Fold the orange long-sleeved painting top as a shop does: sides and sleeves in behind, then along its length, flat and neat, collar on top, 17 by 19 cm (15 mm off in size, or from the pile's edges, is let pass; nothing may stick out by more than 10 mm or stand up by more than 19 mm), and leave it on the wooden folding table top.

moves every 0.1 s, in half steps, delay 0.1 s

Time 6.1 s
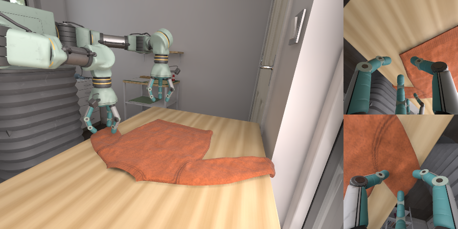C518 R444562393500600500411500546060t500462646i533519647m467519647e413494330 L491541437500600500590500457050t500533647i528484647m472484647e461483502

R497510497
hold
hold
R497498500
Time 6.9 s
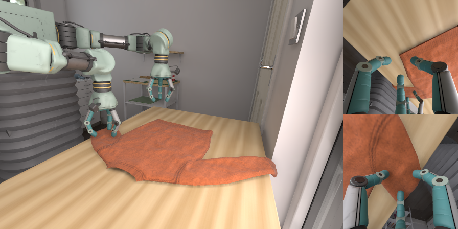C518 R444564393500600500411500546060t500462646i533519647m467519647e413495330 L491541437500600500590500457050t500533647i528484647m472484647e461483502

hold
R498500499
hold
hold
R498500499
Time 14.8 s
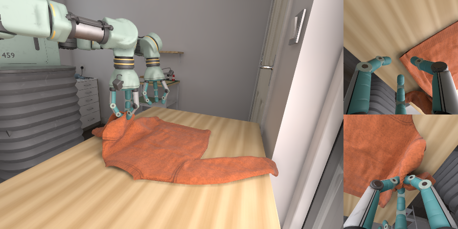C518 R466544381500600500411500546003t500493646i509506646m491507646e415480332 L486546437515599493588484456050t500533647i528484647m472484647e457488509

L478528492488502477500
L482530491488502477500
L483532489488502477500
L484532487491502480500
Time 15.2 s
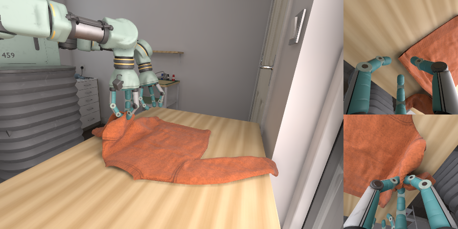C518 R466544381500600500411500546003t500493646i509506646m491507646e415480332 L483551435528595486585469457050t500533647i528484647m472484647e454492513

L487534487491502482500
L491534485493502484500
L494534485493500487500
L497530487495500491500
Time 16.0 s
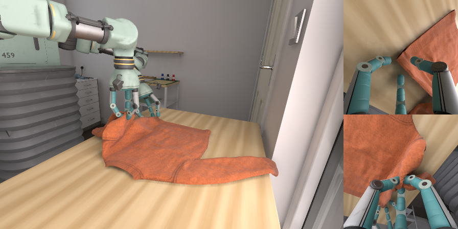C518 R466544381500600500411500546003t500493646i509506646m491507646e415480332 L483562431541588478578453459050t500533647i528484647m472484647e453501513

L504502495
hold
Li501500500m499500500
hold
Lt500495500i496503500m504502500
L501498498t500494500m505503500
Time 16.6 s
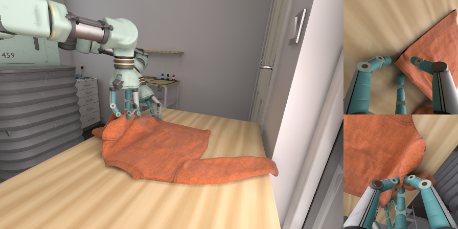C518 R466544381500600500411500546003t500493646i509506646m491507646e415480333 L484563430541588478578453459049t500533647i528484647m472484647e453501512

L504498495t500494500i495503500
L507496495t500494500i495503500m505503500
L507496495t500494500i495503500m505503500
L507496495t500494500i495503500m505503500
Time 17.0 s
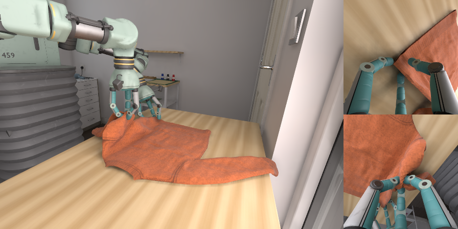C518 R466544381500600500411500546003t500493646i509506646m491507646e415480333 L485563430542588478578453459035t500525647i522487647m478487647e453501512

L507496495t500494500i495503500m505503500
L504496495t500494500i495503500m505503500
Lt500494500i495503500m505503500
L498496499t500494500i495503500m505503500
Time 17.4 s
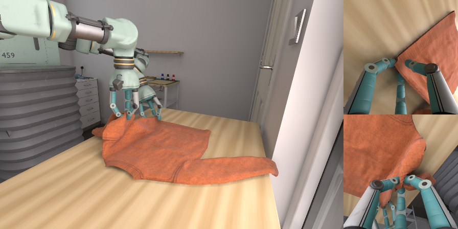C518 R466544381500600500411500546003t500493646i509506646m491507646e415480332 L486563429541588478578453459019t500516647i516491647m484491647e454501511

Lt500494500i495503500m505503500
L498494499t500494500i495503500m505503500
Lt500494499i494503499m505503499
Lt500494499i494503499m505503499
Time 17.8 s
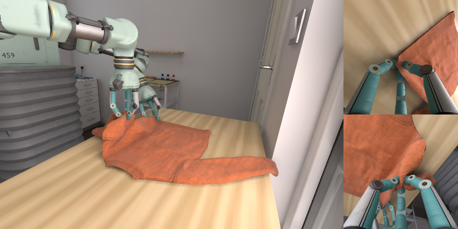C518 R466544381500600500411500546003t500493646i509506646m491507646e415480332 L486563429542588478578453459008t500510647i511494647m489494647e454501511

Lt500494500i495503500m505503500
L497496500t500494499i495503499
L497494500t500498499i493504499m506504499
Li497503498m508505498
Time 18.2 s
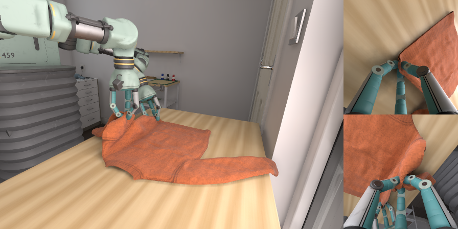C518 R466544381500600500411500546003t500493646i509506646m491507646e415480332 L486563429542588478578453459004t500508649i509494649m491494649e454501511

L498494499t500490495i490506494m510506494
Lt500479488i478513483m522513483
Lt500469480i468519471m533519470
Lt500468477i465522466m535521465
Lm535521466
hold
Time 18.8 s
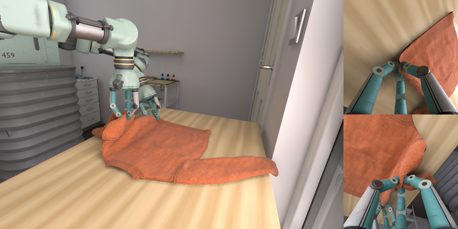C518 R466544381500600500411500546003t500493646i509506646m491507646e415480332 L487562429542588478578453459001t500507648i506494647m493495648e454501511

hold
R500498497 L498494499500500503500
R505498494 L501490498502500507500
R509500492 L505486497505500509500
R513500490 L508484496507500513500
R516502490 L511484493510500516500i466522467
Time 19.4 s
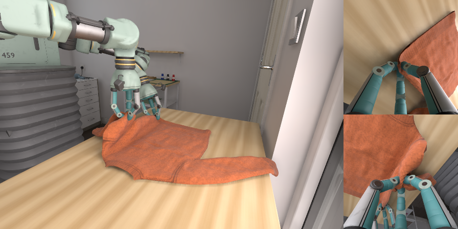C518 R468545380500600500411500546003t500493646i509506646m491507646e415480333 L487561429537591480580458458001t500507648i506494647m493495648e455499509

R517502488 L511484493511500519500
R517504488 L513484493511500519500
R518504487 L515486494511500522500
R518506487 L519488492512500523500
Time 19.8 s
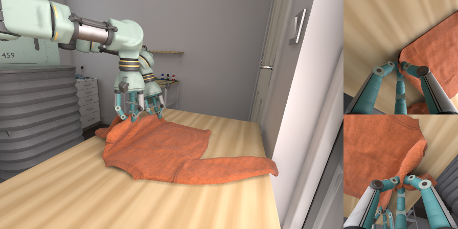C518 R472546378500600500411500546003t500493646i509506646m491507646e416481335 L490559428526596486585470456001t500507648i506494647m493495648e458496504

R518508487 L520488491514500524500
R520510488 L520490491514500524500
R520514488 L522492489513500526500
R520516488 L520496491514500527500
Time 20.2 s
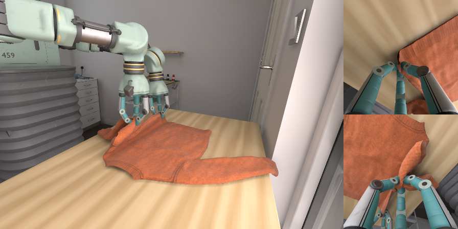C518 R476548376500600500411500546003t500493646i509506646m491507646e417482337 L493558427512599494588487454000t500507648i506493647m493495648e462494496

R517518488498500499500 L520498491516500528500
R517518488 L518500491516500528500
R514520489 L518502491516500528500t500469478
R513520490 L515502491516500528500
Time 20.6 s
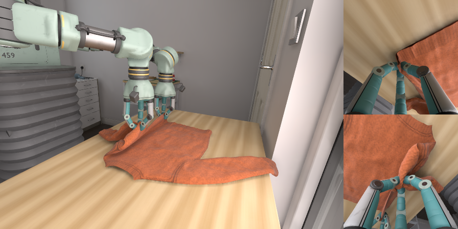C518 R479551374500600500411500546003t500493646i509506646m491507646e418484340 L497559426494600503588506454000t500507648i506493647m493495648e466491485

R509520492 L515504491514500527500
R508518493 L512504492513500526500
R508518493 L511506493512500523500
R507516495 L507506495512500520500
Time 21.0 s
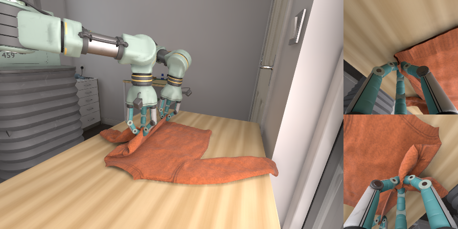C518 R481555373500600500411500546003t500493646i509506646m491507646e418487342 L499560424478597511586524455000t500507648i506493647m493495648e468490473

R504516495 L507506495511500519500
R501512496 L505504497509500515500
R501510496 L504504495507500513500
hold
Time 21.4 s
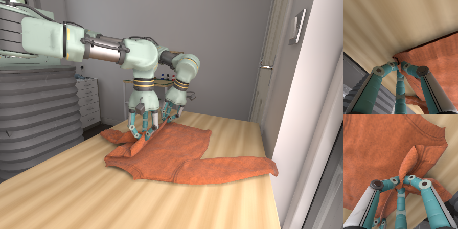C518 R483558372500600500411500546003t500493646i509506646m491507646e418488343 L500561424468593516583536457000t500507648i506493647m493495648e468490462

hold
hold
hold
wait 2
L494496501
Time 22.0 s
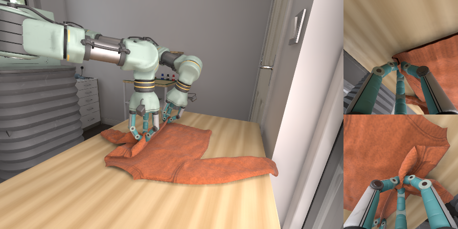C518 R483559372500600500411500546003t500493646i509506646m491507646e419489344 L500562424467593517582537457000t500507648i506493647m493495648e468490460

hold
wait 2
R496498499 L497496500i467522468
R496500499 Lt500479485i476517478m525516477
R496502499 L498496499t500500495i497505493m505504492
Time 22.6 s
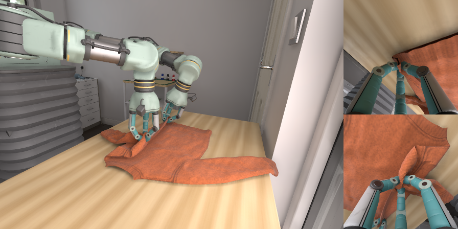C518 R483559372500600500411500546003t500493646i509506646m491507646e419489344 L500561424467593517582537457000t500507647i506493647m493495648e468490460

R498504499 L500496497t500514499i512496499m489495498
R498506499 L501496498t500516500i515495501m487493500
R498506499 L501496498t500515501i516493502m485492501
R496506499 L501496498t500506500i508496501m493496501
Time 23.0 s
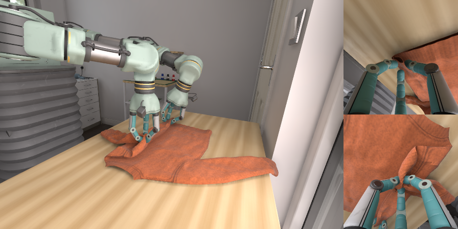C518 R483560372500600500411500546003t500493646i509506646m491507646e419490344 L501561424467593517582537457027t500523646i518490646m482489646e468490459

R497504497 L500496497t500501500i502499500
R497504497 L500498497i499501500m501500500
Lt500494498i492504497m507504497
Lt500490496i486508494m514508494
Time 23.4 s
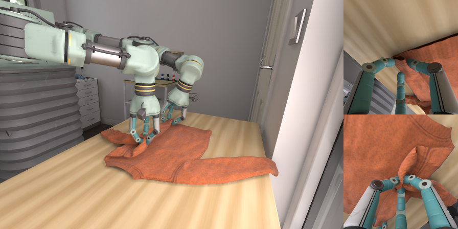C518 R483561372500600500411500546003t500493646i509506646m491507646e419491345 L502561423467593517582537457029t500523646i519489646m481489646e468490457

L496496499t500489495i485508493m514508493
Lt500494498i492505497m508505497
Lt500499501i500500501m500500501
Lt500503502i504498503m496498503
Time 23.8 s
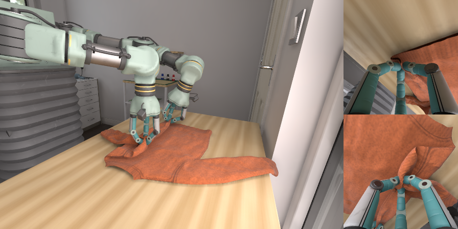C518 R483561372500600500411500546003t500493646i509506646m491507646e419491345 L502561423467593517582537457005t500513643i507496641m492495641e468490457

Lt500503502i504497503m496497503
Lt500502502i504498503m496498503
Lt500502502i504498502m496498502
hold
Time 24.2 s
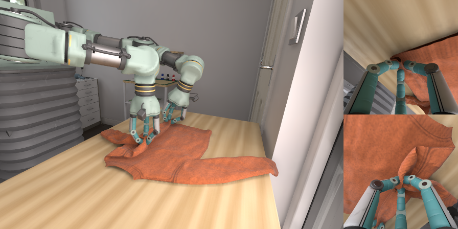C518 R483561372500600500411500546003t500493646i509506646m491507646e419490345 L502561423467593517582537457015t500517645i512493645m487492645e468490457

Lm498499501
Li501499501
Rt500526482i469481472m531481473
Rt500515489i478486482m522486482 L496494502t500503501i503498501m497498501
Rt500491498i501500496m499499496 L496492502498500499500t500508501i508496501m492496501
Rt500475501i521511501m480510501 L497488500498500496500t500512501i511494501m489494501
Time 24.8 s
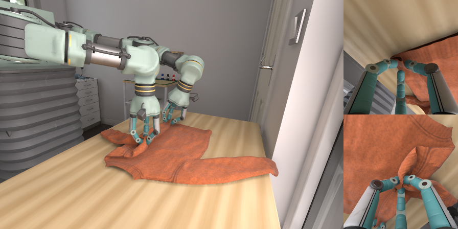C518 R483561372500600500411500546005t500491645i509505645m490506645e419490345 L502561423467593517582537457024t500521647i516490646m483490646e468490457

Rt500474501i525515501m476514501 L497486500t500510500i510494500
Rt500476501i524515502m477514502 L497482500497500495500i506496500m494496500
R496494499t500489500i511507500m489507500 L497482500497500495500
Rt500496500i503502500m497502500 L497480500498500493500m499499500
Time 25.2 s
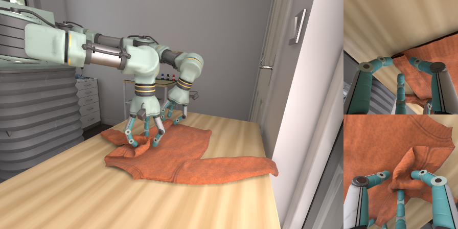C518 R483561372500600500411500546061t500462646i534520646m466519646e419490345 L502559423470594515583534456044t500530647i526485647m474485646e468489460

L496480502498500493500
L496478502496500492500
R496496499 L496478502496500492500
L497478500496500492500
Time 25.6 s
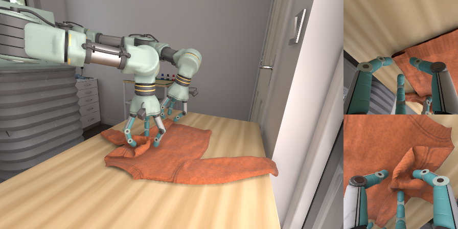C518 R483561372500600500411500546061t500461646i533519646m467519646e419490345 L503556423474596514585530456045t500530647i526485647m474485646e468487465

R496494499 L496478499496500492500
R496482499 L496478499496500492500
R494468498 L493478499496500492500
R491450495 L492478501496500492500
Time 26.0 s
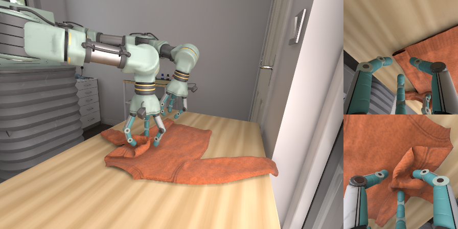C518 R483559372500600500411500546061t500461646i533519646m467519646e419489344 L503553423478597512586525455045t500530647i526485647m474485646e468485469

R488442490 L490478502495500491500
R484436485 L489476501495500491500
R479438478 L487478500495500491500
R472438467 L484478500496500492500
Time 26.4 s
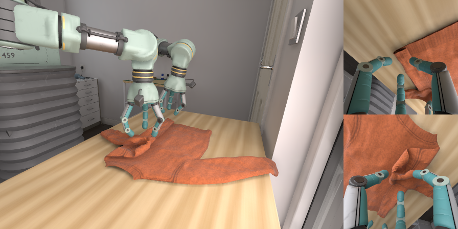C518 R481548369501600500411501546061t500461646i533519646m467519646e418482339 L501549423484598508587518455045t500530647i526485647m474485646e468483474

R461440456 L483480502495500493500
R450442441 L482480501495500493500
R440444431 L480480502496500492500
R435450422e451474411 L479480501496500492500
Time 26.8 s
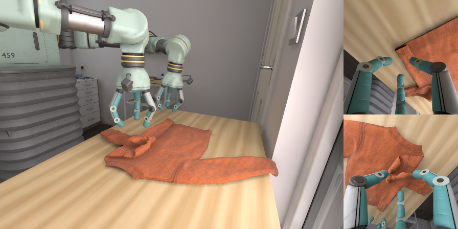C518 R474539361501600500411501546061t500461646i533519646m467519646e412475326 L499547424488599506588513454045t500530647i526485647m474485646e468482479

R434456419e451482417 L479482501496500492500
R439464420502504501500 L477484500496500492500
R445468425502506501500 L476484501496500492500
R450474429502510501500 L476486501495500493500
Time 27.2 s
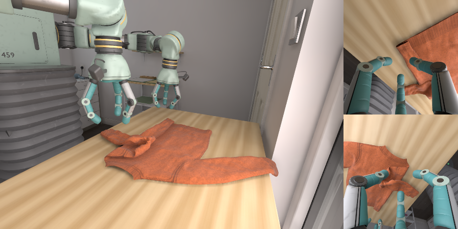C518 R464533347501600500412501548061t500461646i533519646m467519646e402472312 L496544424493600504588508454045t500530647i526485647m474485646e467482484

R453478431499512502500 L478486502495500493500
R457482432499512502500 L479488501497500495500
R459484436499510502500 L480488502498500493500
R464488440500510500500 L482490501
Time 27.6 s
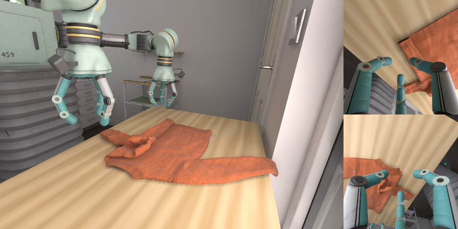C518 R457530336500600500415500553061t500461646i533519646m467519646e394470303 L493542424497600502589503454045t500530647i526485647m474485646e466482488

R467490448500508500500 L482490501498500496500
R474492456500508500500 L483490502498500496500
R478494464500506500500 L484492500
R485496477
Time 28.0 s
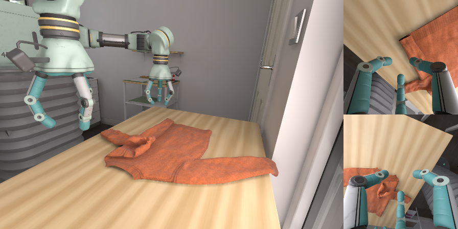C518 R452529327500600500418500557061t500461646i533519646m467519646e388469297 L490541424500600501589501454045t500530647i526485647m474485646e465481490

R492498488 L494496501498500499500
hold
hold
hold
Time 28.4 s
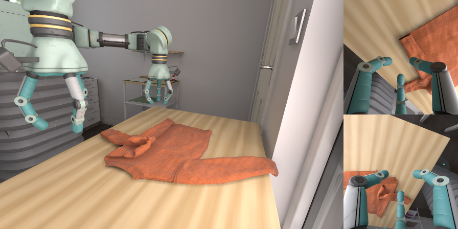C518 R452529326500600500419500558061t500461646i533519646m467519646e387469296 L490541424500600500589500454045t500530647i526485647m474485646e465481491

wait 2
L486498492t500499500i499501500
L474498484t500492498i490506497m510506497
L462498474t500497500i497502500m503501500
L454500471t500493498i492505497m508505497
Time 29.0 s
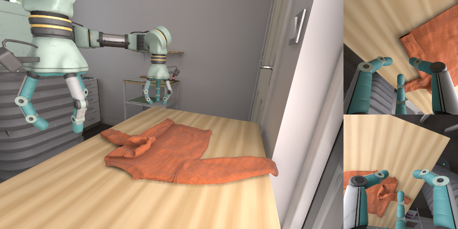C518 R452529326500600500419500558061t500461646i533519646m467519646e387469296 L487541422500600500589500454033t500526646i521488645m479488645e465482490

L446502464t500485494i482510491m518510491
L440506459t500498500i497502500m502502500
L438508455t500506503i507496504m493496504
L435512453
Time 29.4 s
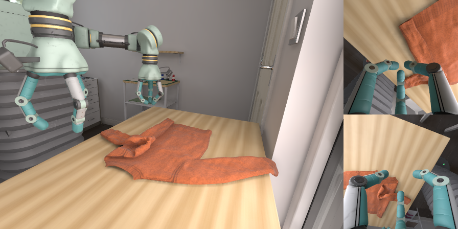C518 R451529326500600500418500558061t500461646i533519646m467519646e387469296 L479542417500600500589500454016t500519644i512493643m487492642e466483485

L435516453
L434518454
L437520454
L437522454
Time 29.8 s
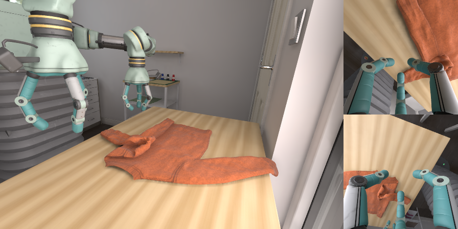C518 R451529326500600500418500558061t500461646i533519646m467519646e387469296 L468545408500600500589500454035t500526647i522487647m478487647e468487478

L441524455e501536447
L444526458500502500500
L449530461
L454534465500504500500
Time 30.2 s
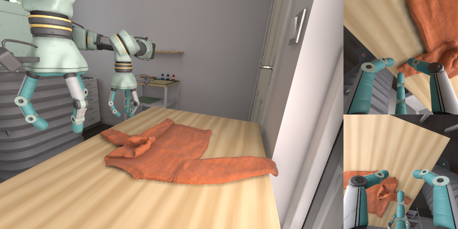C518 R451529326500600500418500558061t500461646i533519646m467519646e387469296 L458550401500600500588500453036t500526647i522487647m477487647e468492469

L460536470
L466536475500504500500
L471532479
L478524482
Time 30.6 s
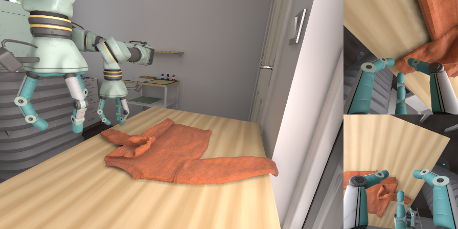C518 R451529326500600500418500558061t500461646i533519646m467519646e387469296 L451556395500600501587500452036t500526647i522487647m477487647e467497463

L486514489
L493506497
hold
hold
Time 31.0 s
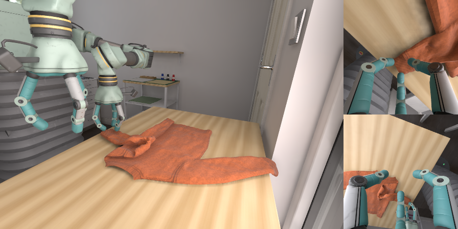C518 R451529326500600500418500558061t500461646i533519646m467519646e387469296 L449559393500600500587500451036t500526647i522487647m477487647e466499461

hold
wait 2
L502498501
hold
hold
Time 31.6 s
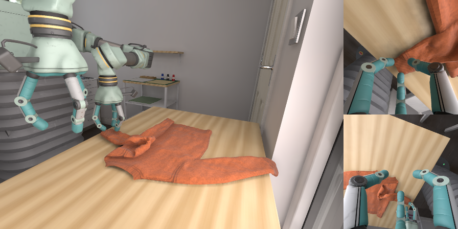C518 R451529326500600500419500558061t500461646i533519646m467519646e387469296 L450559393500600500587500451036t500526647i522487647m477487647e466499461

hold
L497500500
L495504496
L494508495
L493510492
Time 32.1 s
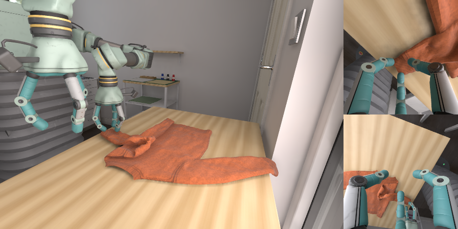C518 R451529326500600500419500558061t500461646i533519646m467519646e387469296 L449560393500600500587500451036t500526647i522487647m477487647e466500461

L495512496
L495514496
L497516500
L497514500
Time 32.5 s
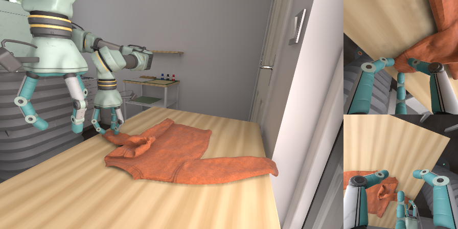C518 R451529326500600500418500558061t500461646i533519646m467519646e387469296 L449563392500600500587500451036t500526647i522487647m477487647e466501460

L499512502
L499510502
hold
hold
